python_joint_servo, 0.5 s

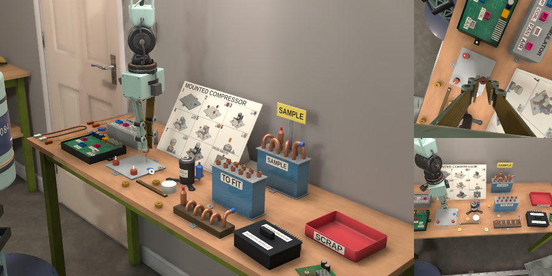R joints -9 48 134 0 -3 40, 561 89 781, 0 0 -100, 52 86 0, 21. Torso joints 165. Base. Camera 815 -1655 1458, -3 93 -35, 100 3 0
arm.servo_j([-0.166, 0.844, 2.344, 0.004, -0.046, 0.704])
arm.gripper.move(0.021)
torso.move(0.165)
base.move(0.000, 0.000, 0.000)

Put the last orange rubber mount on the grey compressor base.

arm.servo_j([-0.165, 0.867, 2.339, 0.005, -0.064, 0.704])
arm.gripper.move(0.019)
